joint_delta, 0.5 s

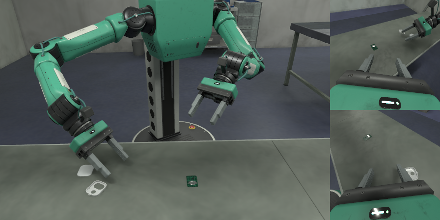R joints 33 77 -43 84 -65 40 -49, 643 -554 37, 65 41 -64, 54 -84 0, 68. L joints 60 -9 -54 69 55 -56 168, 672 -282 124, 29 -77 -57, -94 -35 0, 66. Torso joints 512. Camera 1183 -674 483, -78 41 -47, 48 88 -3

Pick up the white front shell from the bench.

R496491523438547541431500
